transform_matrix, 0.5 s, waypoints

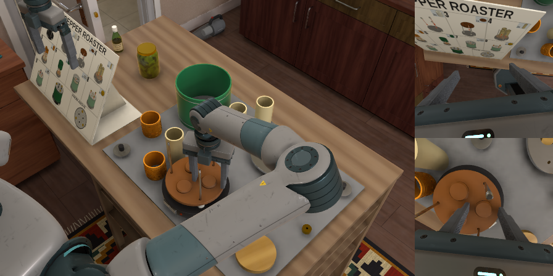R 531 -181 88, 0 -1 -100, 25 -97 1, 73. L 543 359 297, 0 0 -100, 0 -100 0, 128. Base. Camera -57 -558 1056, 56 36 -75, 54 -84 -1
right matrix: 0.968 0.252 0.002 0.531 0.252 -0.968 -0.007 -0.181 0.000 0.008 -1.000 0.088; gripper: 0.073
left matrix: 1.000 0.001 -0.002 0.543 0.000 -1.000 -0.001 0.359 -0.002 0.001 -1.000 0.297; gripper: 0.128
base: 0.000 0.000 0.000

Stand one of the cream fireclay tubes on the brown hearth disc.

right matrix: 0.970 0.244 0.004 0.539 0.244 -0.970 -0.008 -0.159 0.002 0.009 -1.000 0.193
left matrix: 1.000 0.001 -0.001 0.543 0.001 -1.000 0.000 0.359 -0.001 0.000 -1.000 0.298
